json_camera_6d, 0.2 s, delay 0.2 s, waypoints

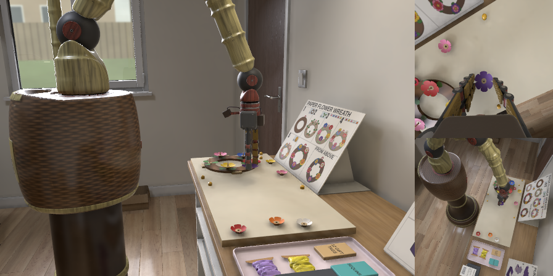R 147 80 1177, 3 98 22, -29 22 -93, 47. Base. Camera 445, -2 -97 -22
{"arm": {"position": [0.147, 0.080, 1.177], "rotation": [0.957, 0.036, -0.289, -0.290, 0.216, -0.932], "gripper": 0.047}, "base": [0.000, 0.000, 0.000]}

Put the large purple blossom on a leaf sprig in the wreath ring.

{"arm": {"position": [0.116, 0.071, 1.223], "rotation": [0.961, 0.043, -0.275, -0.277, 0.223, -0.934], "gripper": 0.046}, "base": [0.000, -0.001, 0.000]}
